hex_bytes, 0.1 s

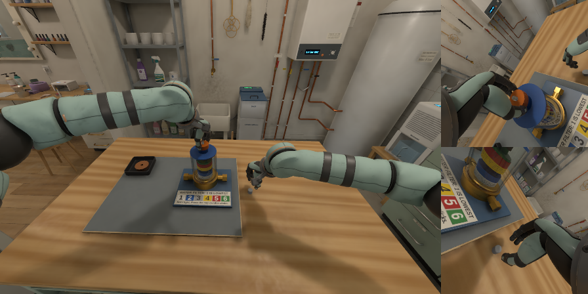R 117 447 408, 0 100 0, -32 0 95, 29, tips 13 18 104, 18 60 105, 3 61 105. L -59 309 446, -1 100 0, -36 0 -93, 28, tips 13 -20 104, 18 -61 105, 3 -60 105. Base. Head 1 28. Camera 499, 0 58 81, 100 0 0

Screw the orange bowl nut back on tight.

800800800800800800A158008008008008008008008008007FE8058008007EDAC5D607F982781A7FF7E580E8067F0800800800800800800
